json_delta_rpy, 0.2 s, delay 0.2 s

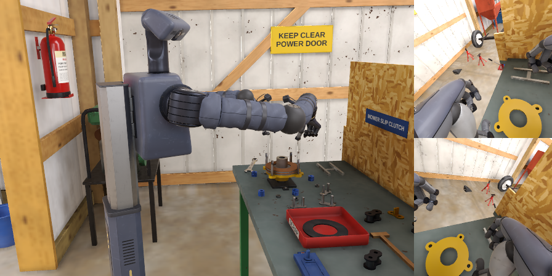R 680 42 159, -13 26 -96, 90 45 -1, 27, tips 16 18 107, 16 76 107, 6 43 74, -10 40 66, -21 39 59. L 613 175 160, 14 -27 -95, -90 -44 0, 26, tips 16 -19 106, 17 -75 108, 6 -44 74, -10 -41 65, -21 -39 60. Base. Camera -272 -1210 553, 36 90 -24, 92 -38 -3

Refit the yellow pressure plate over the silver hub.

{"right": {"position": {"x": 0.8, "y": -0.5, "z": -34.3}}, "left": {"position": {"x": 0.7, "y": -0.6, "z": -34.7}}}
